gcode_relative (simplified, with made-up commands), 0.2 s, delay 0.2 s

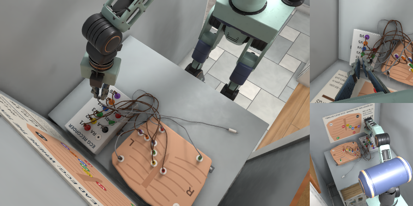R 692 -191 188, 23 -19 -95, -42 86 -28, 10. Base. Camera 800 171 828, -28 -28 -92, -61 79 -5

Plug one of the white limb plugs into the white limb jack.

G91 G1 X27.0 Y14.2 Z-12.6 A4.6 B-4.4 C-5.0 S0.0
